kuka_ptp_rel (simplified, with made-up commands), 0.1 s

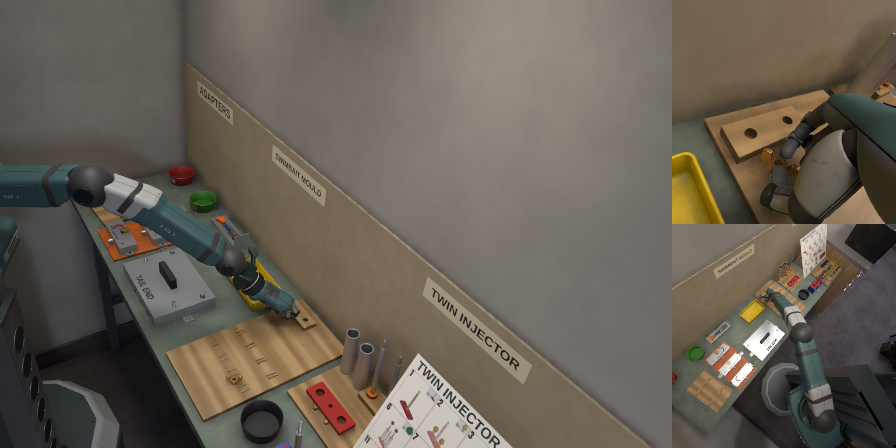R joints 101 73 53 13 29, -62 -770 25, 26 -17 -95, -55 -83 0, 5, tips 18 32 106, 19 60 108, 6 44 65. Torso joints 628. Base. Camera -1110 -605 1069, 80 -21 -57, -18 -98 12

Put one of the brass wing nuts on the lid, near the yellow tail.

PTP_REL {A1 0.11, A2 -3.29, A3 5.94, A4 -2.64, A5 -0.08}
GRIP(0.0)
